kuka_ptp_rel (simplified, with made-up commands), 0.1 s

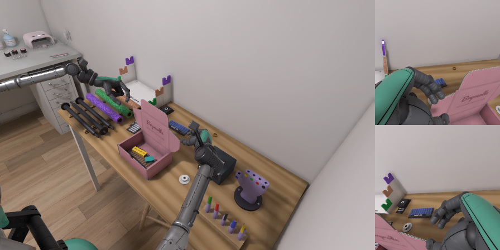R joints 54 49 -51 77 105 -40 21, 626 -176 203, 0 82 -57, 100 -1 -1, 23, tips 15 28 124, 24 66 126, 6 66 125, -10 40 66, -21 39 60. L joints 51 52 -45 91 92 -45 28, 585 155 227, -3 -73 -68, -100 9 -4, 23, tips 15 -28 124, 24 -66 125, 7 -66 125, -10 -40 66, -21 -39 60. Torso joints 305. Base. Camera 182 -531 761, 59 47 -66, 66 -75 5

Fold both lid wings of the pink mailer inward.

L: PTP_REL {A1 0.02, A2 -2.26, A3 0.90, A4 -4.62, A5 2.37, A6 -0.14, A7 -2.54}
L: GRIP(23.3)
